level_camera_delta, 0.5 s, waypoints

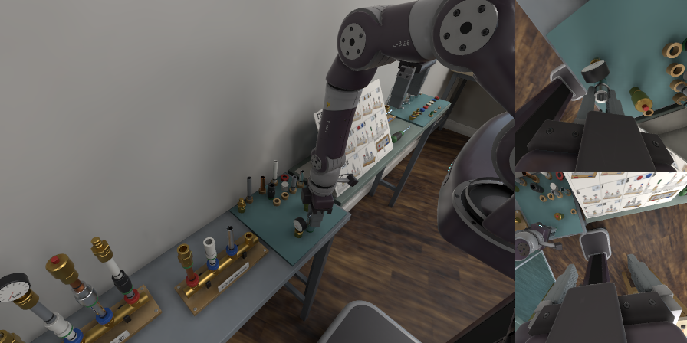R 373 294 638, 0 100 0, 72 0 69, 94. L 170 614 506, 0 100 0, -6 0 100, 24. Base. Camera 677, 1 65 76, 100 -1 0

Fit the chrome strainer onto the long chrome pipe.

R500500500 L475310487500539500476 B500500500
